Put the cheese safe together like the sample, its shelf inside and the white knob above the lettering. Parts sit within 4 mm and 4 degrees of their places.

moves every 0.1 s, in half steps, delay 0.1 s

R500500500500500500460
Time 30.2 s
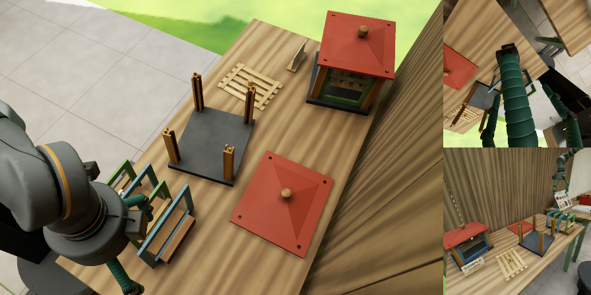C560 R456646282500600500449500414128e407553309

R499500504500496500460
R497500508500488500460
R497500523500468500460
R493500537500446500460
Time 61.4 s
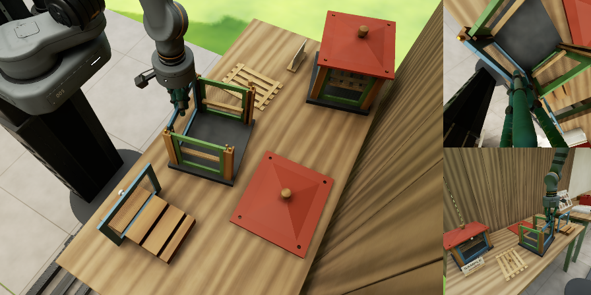C560 R470684391499600500595501468013e449556401

R500518498
R500508500
R498502500
hold
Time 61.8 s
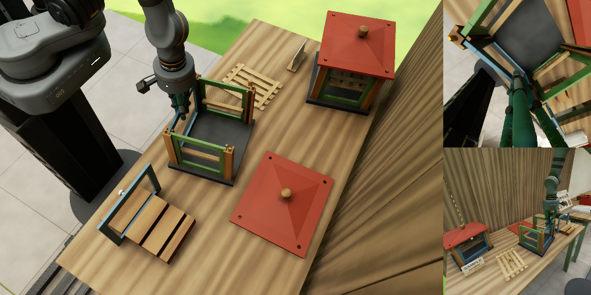C560 R470687391499600500595501468013e451558401

hold
R500498500500500500531
hold
R500498500
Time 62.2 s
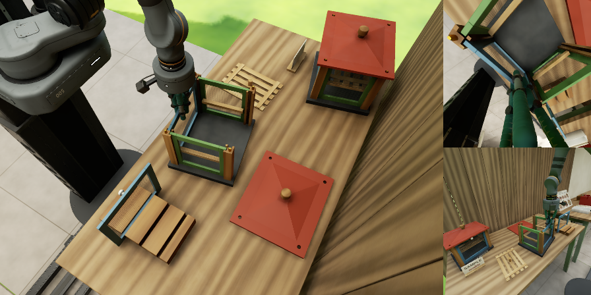C560 R470686391500600500595500468018e450558401

R500496500
R502488500
R500476500
R500448500
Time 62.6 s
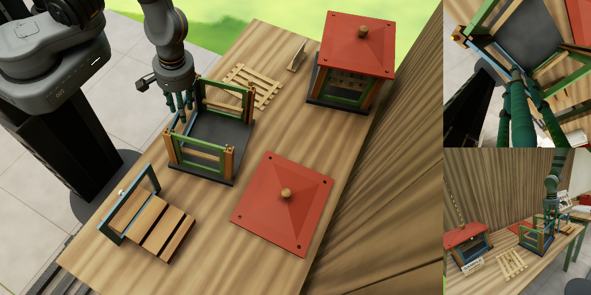C560 R470684391500600500595500468045e448556402

R498426498
R494430489
R488450473500502500500
R476476445500506502500
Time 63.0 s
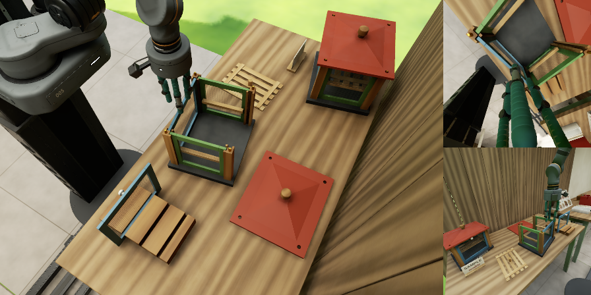C560 R469670388500600500595500467045e437549405

R462494417500508502500
R453500400500508500500e486502447
R450500394500508500500e486504445
R448498394500508500500e487504439
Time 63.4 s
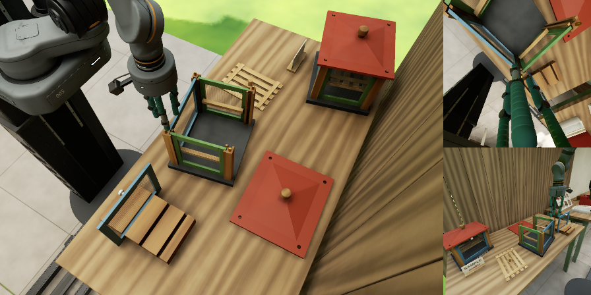C560 R460669369500600501592500462045e434549394

R450500394498510500500
R452502392498510502500
R452500392498508502500
R450500394498508500500
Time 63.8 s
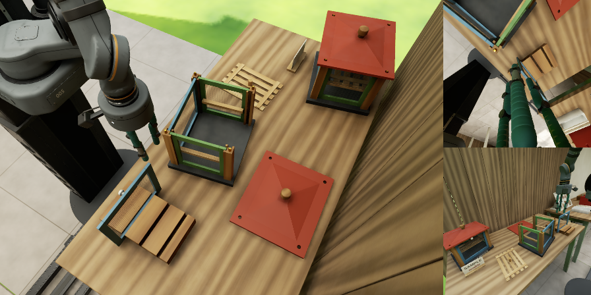C560 R449669345500600501590500456045e431550379

R451502396498510500500
R454516402498510500500
R459530411498508500500
R473536439
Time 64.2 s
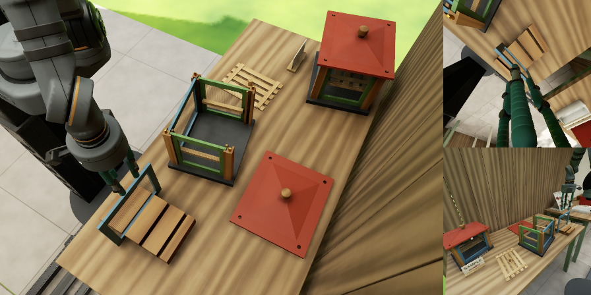C560 R439672324500600501587500450045e428554361

R485530468498502500500
R494516489
hold
hold
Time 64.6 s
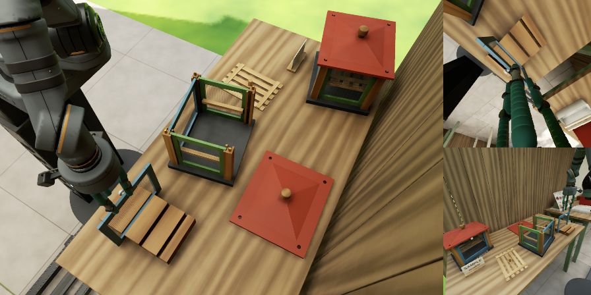C560 R437676320500600500586500449045e428556355

hold
R502512500
R502524500
R500540500
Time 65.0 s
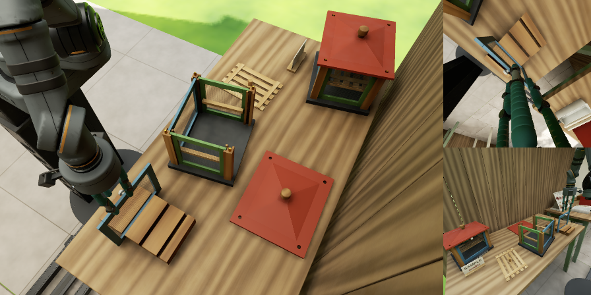C560 R437679320500600500586500449045e428557354

R500552500
R500548500
R500536500
R500518500
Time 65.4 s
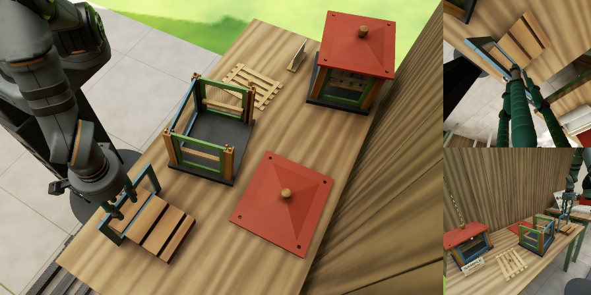C560 R437689320500600500586500449045e430563348

hold
R500500500
hold
R500500500500500500460
R500500500500500500460
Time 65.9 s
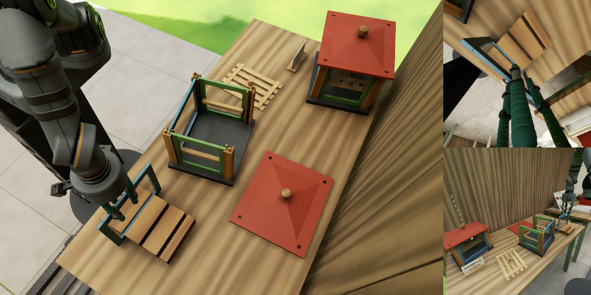C560 R437689320500600500586500449044e430563347

R498500500500500500460
R500500500500500500462
hold
hold
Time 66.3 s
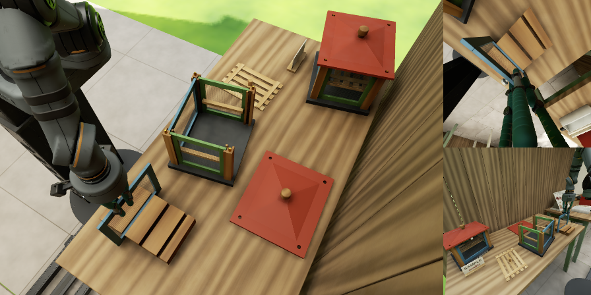C560 R437689320500600500586500449015e430563347

hold
hold
R500498500
R500488500
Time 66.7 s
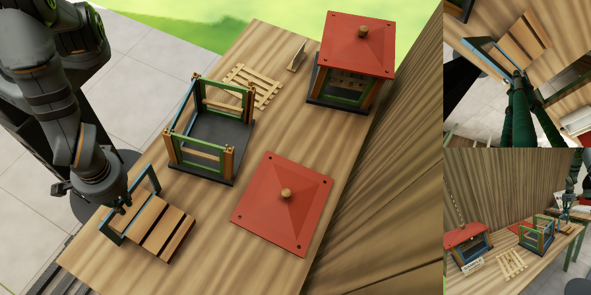C560 R437689320500600500586500449014e430563347

R500474500
R500442500
R502410500
R502388502500502500500
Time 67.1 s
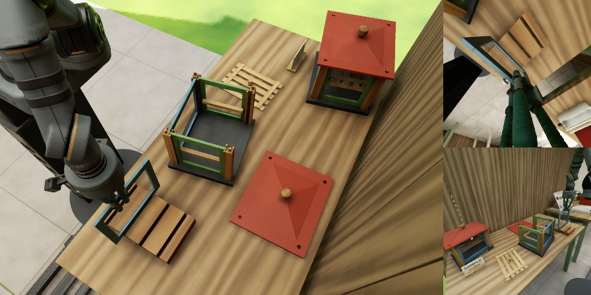C560 R437680320500600500586500449013e429559351

R505382505502506500500
R518384516502520500500
R532388526502536500500
R546396540500550502500
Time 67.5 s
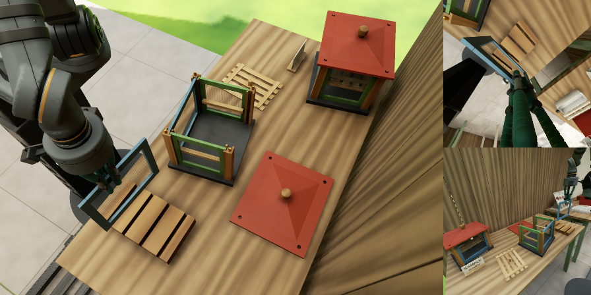C560 R441652323500600499578500437013e425548371

R555404549500558502500
R563420556500566502500
R569438559502574500500
R571464560502578500500
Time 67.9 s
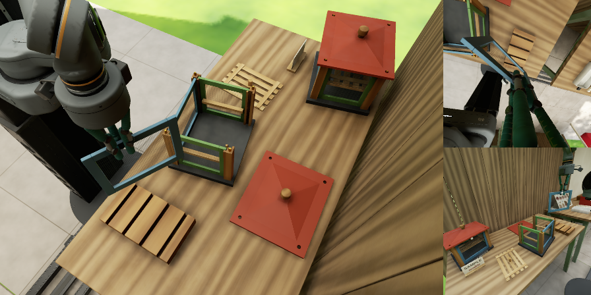C560 R453635334499600499540500408013e426546384

R572486562502578500500
R572498562500578500500
R572500562500578500500
R570500563500578500500
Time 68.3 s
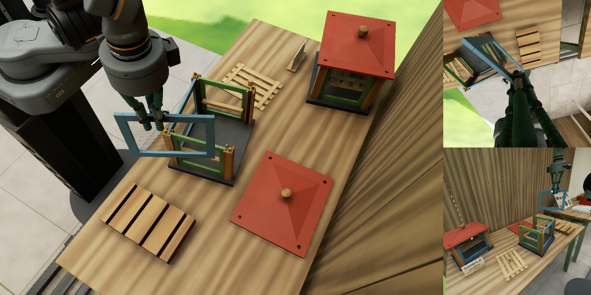C560 R469633347497600500483499401013e431547390

R569500561502578500500
R572500562502580500500e536516523
R571500560500578500500
R570500563500578500500
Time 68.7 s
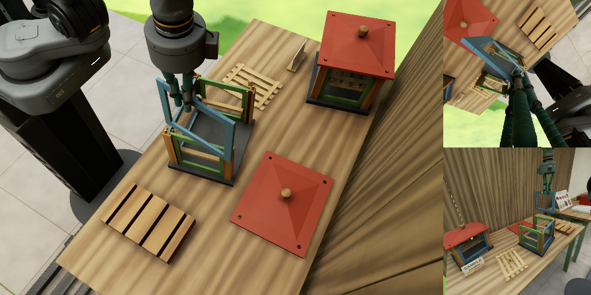C560 R484633361497600502431499427013e439550394

R569500561500578498500
R569500561502578498500
R571500560502578500500
R571500560502578500500
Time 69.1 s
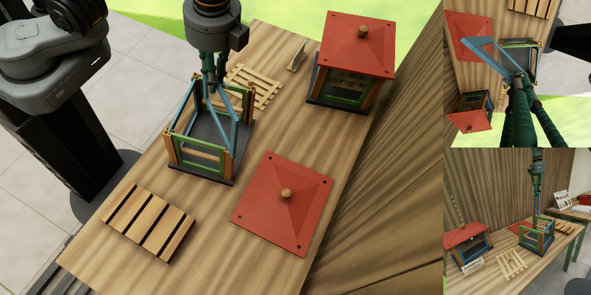C560 R499633374498600503403499477013e448554398

R569500561502576498500
R560504554500568498500
R548512542500556498500
R530522524502534498500
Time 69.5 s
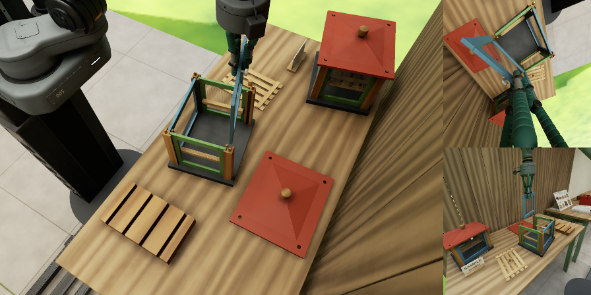C560 R512635386500600504404499526013e456560402

R514526510502514498500
R502516500
R498504498
hold
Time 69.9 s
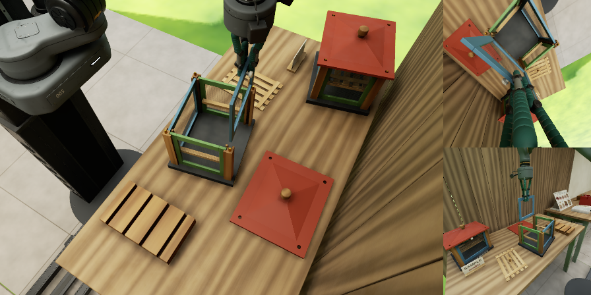C560 R514638387501600505405499532013e457561402

hold
R498514500498500500500
R498526500498500498500
R498526500
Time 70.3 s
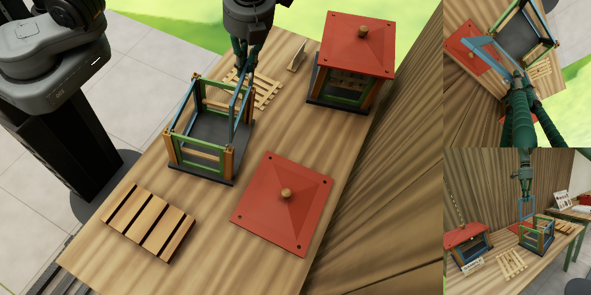C560 R513641387501600504405500532013e457561403

R498518498
R497512494
R497508492
R499510496498500500500
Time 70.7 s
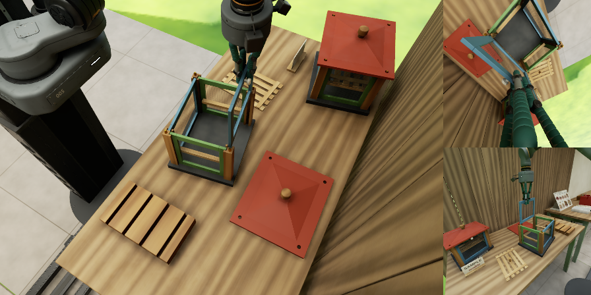C560 R513644386502600504405501532013e457561403

R500518502
R501532506494500503500e510516513
R503544508494500503500e510524517
R503562506494500501500e512528514
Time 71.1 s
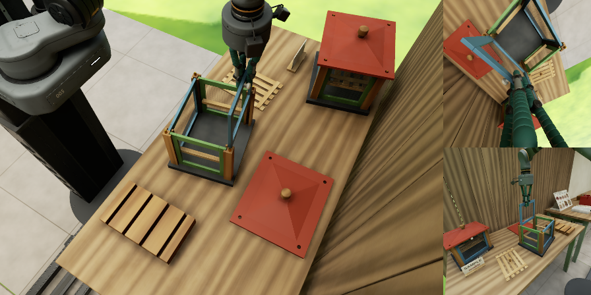C560 R513651387500600501405500532013e458565405

R501576504496500501500e513526508
R500588502
R502594500
R500596500
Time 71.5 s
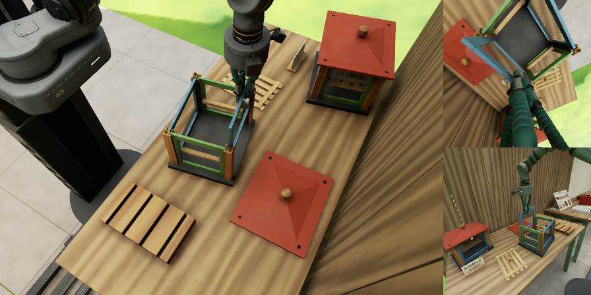C560 R514669388500600500405500532013e463572405

R500586500
R498568500
R500548500
R500530500
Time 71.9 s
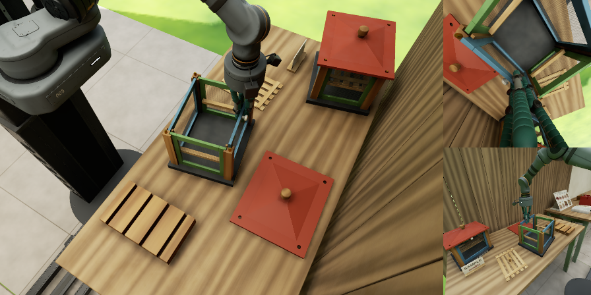C560 R514685388500600500405500532013e466579404

R500518498
hold
R500502500
hold
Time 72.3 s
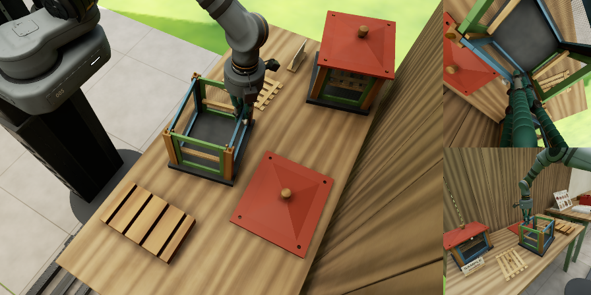C560 R514687388500600499405500532013e467580404

hold
R500500500500500500536
hold
hold
R500496500
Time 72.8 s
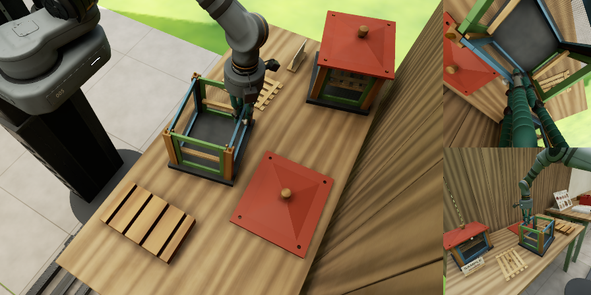C560 R514687388500600499405500532029e467580404

R500488500
R500474500
R500442500
R500412500
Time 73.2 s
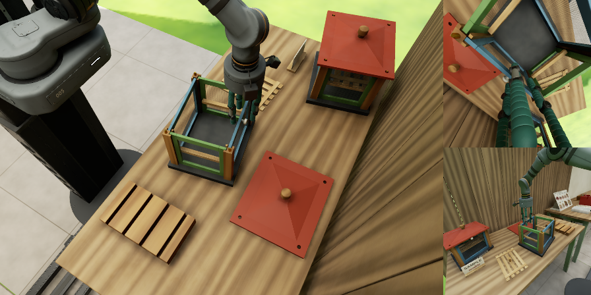C560 R514681388500600499405501532050e465577405

R501398506500496500500
R502402516500488500500
R508430543500468502500
R514464569500446502500
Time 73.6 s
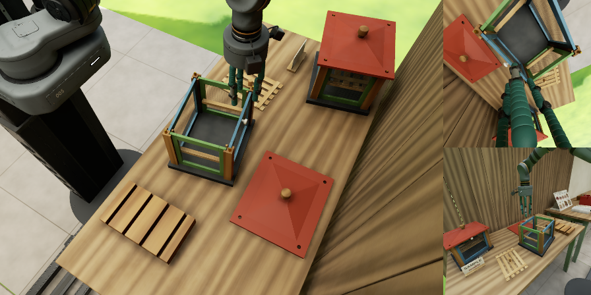C560 R514661392501600499402501521050e460567408

R518488586500432502500e506504544
R520504594500426502500
R518530596500424500500
R519556592502426500500
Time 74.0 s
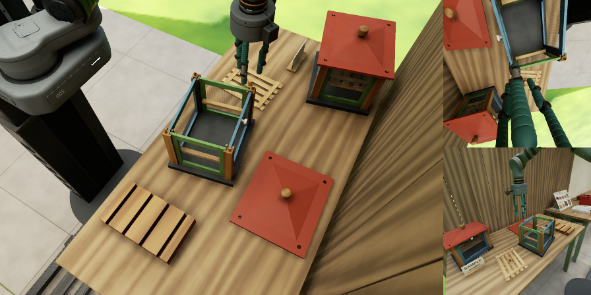C560 R518660408500600499403500475050e462568415

R518578584502434500500
R517588576502438500500
R515594575500440500500
R515594575500440498500
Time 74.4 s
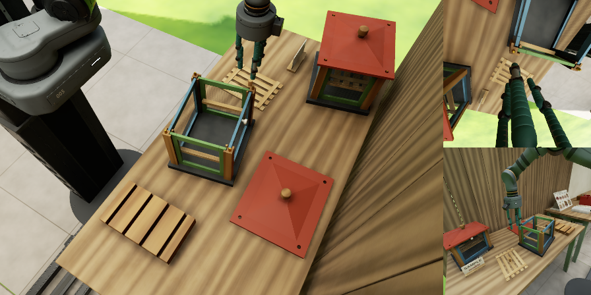C560 R521677426499600500427499432050e468575424

R517594574502442498500
R517594574502442500500
R516594572502442500500
R516588568502446498500
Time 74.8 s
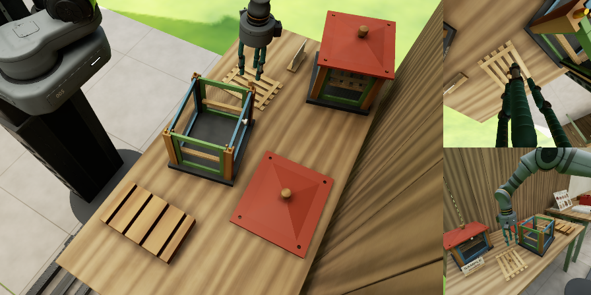C560 R525700444498600499469499405050e477594436

R513564549502460498500
R508536529502476498500
R505514509
hold
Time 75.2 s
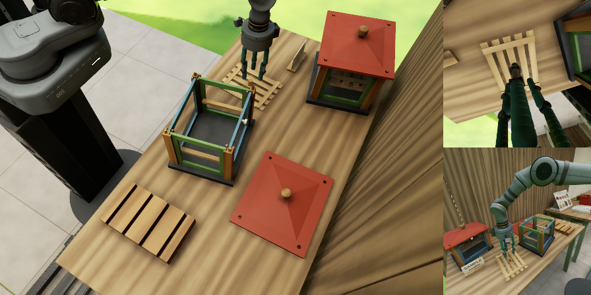C560 R526710452499600499489499401050e480603440

hold
hold
R499512504
R495526509502498500500
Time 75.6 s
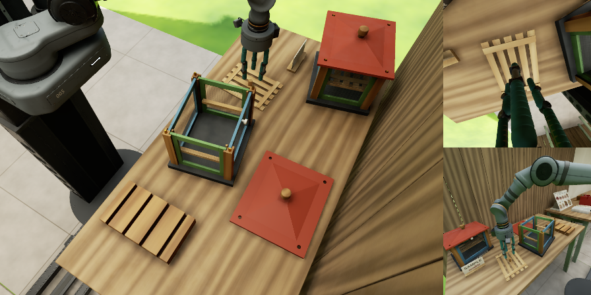C560 R526710452500600500489500401050e480603440

R495544509e497532507
R499556504
R498552500
R500538498500500498500
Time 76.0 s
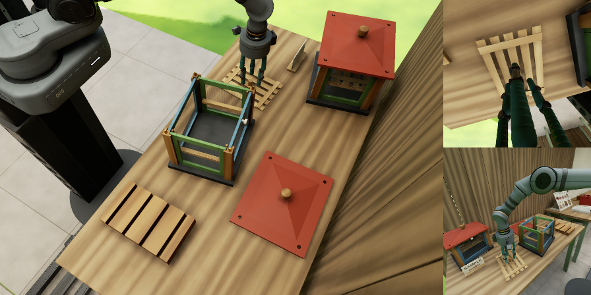C560 R525721453499600500490500401050e480611441

R502520500
hold
hold
hold
